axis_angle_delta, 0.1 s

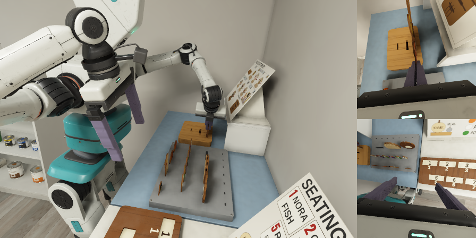R 314 -294 280, 17 25 -95, 3 -97 -25, 128. L 478 240 101, -3 58 -81, 100 6 0, 3. Base. Camera 529 -724 531, -19 90 -39, 97 24 7

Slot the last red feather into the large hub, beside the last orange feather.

right position: 0.0 0.0 0.0
left position: 0.0 0.0 0.0; rotation: 0.90 -0.44 0.00 0.5; gripper: 1.8
base: 0.0 0.0 0.0
